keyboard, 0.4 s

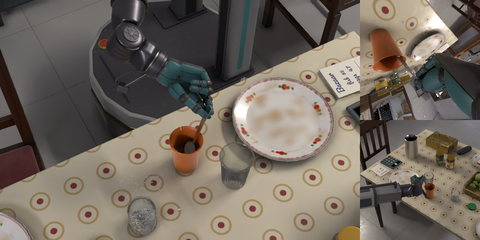R 53 1077 748, 56 10 -82, 62 61 50, 0, tips 16 41 122, 22 58 122, 7 54 123, -8 29 65, -18 31 57. Camera 1243, 0 83 56, 100 0 0

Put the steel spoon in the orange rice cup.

> z11 thumb 0 -8 -1 index 1 10 0 middle 0 9 -1 ring 0 0 2 little 0 0 1
